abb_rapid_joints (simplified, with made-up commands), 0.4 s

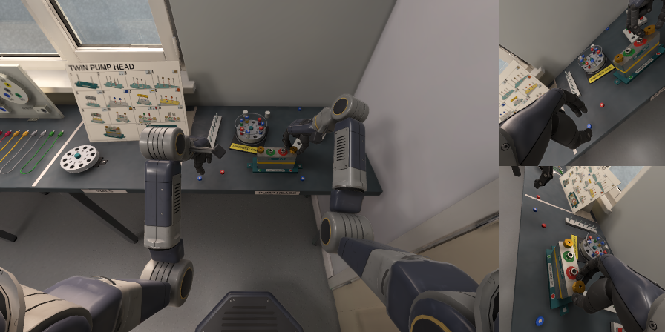R joints 2 44 5 70 27 -92 -50, 602 -156 102, 0 0 -100, 64 76 0, 24, tips 15 27 124, 24 66 125, 6 67 125, -10 40 63, -22 40 57. L joints -14 25 8 108 -3 -97 -3, 503 140 133, -1 1 -100, -99 13 1, 31, tips 15 -24 124, 24 -70 125, 6 -70 125, -10 -40 66, -21 -39 59. Torso joints 581. Base. Head 0 52. Camera 109 0 635, 61 0 -79, 0 -100 0
T_ROB_R: MoveAbsJ [2.3,43.9,5.1,70.2,26.7,-91.5,-50.4], v10, fine, tool0;
T_ROB_R: g_MoveTo 24.0;
T_ROB_R: Set_thumb [15.5,27.4,124.3];
T_ROB_R: Set_index [23.7,65.9,125.3];
T_ROB_R: Set_middle [6.0,66.7,125.4];
T_ROB_R: Set_ring [-9.6,40.1,63.2];
T_ROB_R: Set_little [-21.9,39.9,56.8];
T_ROB_L: MoveAbsJ [-14.4,25.4,8.4,108.2,-2.6,-96.7,-3.4], v10, fine, tool0;
T_ROB_L: g_MoveTo 30.6;
T_ROB_L: Set_thumb [15.2,-24.1,124.4];
T_ROB_L: Set_index [23.9,-69.7,125.4];
T_ROB_L: Set_middle [6.5,-69.7,125.0];
T_ROB_L: Set_ring [-9.6,-40.5,65.9];
T_ROB_L: Set_little [-21.5,-38.8,59.4];
Set_torso [581.3];
Set_base [0.0,0.0,0.0];
Set_head [0.1,51.9];

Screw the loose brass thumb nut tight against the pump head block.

T_ROB_R: MoveAbsJ [2.7,44.4,5.0,69.2,27.8,-92.2,-52.7], v10, fine, tool0;
T_ROB_R: g_MoveTo 22.2;
T_ROB_R: Set_thumb [15.4,29.4,124.3];
T_ROB_R: Set_index [23.6,63.9,125.3];
T_ROB_R: Set_middle [6.0,64.9,125.4];
T_ROB_R: Set_ring [-9.6,40.1,65.7];
T_ROB_R: Set_little [-21.1,39.3,58.6];
T_ROB_L: MoveAbsJ [-14.4,25.4,8.4,108.2,-2.6,-96.8,-3.4], v10, fine, tool0;
T_ROB_L: g_MoveTo 31.0;
T_ROB_L: Set_thumb [15.5,-23.9,124.2];
T_ROB_L: Set_index [24.0,-70.0,125.7];
T_ROB_L: Set_middle [6.5,-69.6,124.9];
T_ROB_L: Set_ring [-10.2,-39.8,65.6];
T_ROB_L: Set_little [-21.3,-38.8,59.4];
Set_base [0.0,-0.1,0.0];
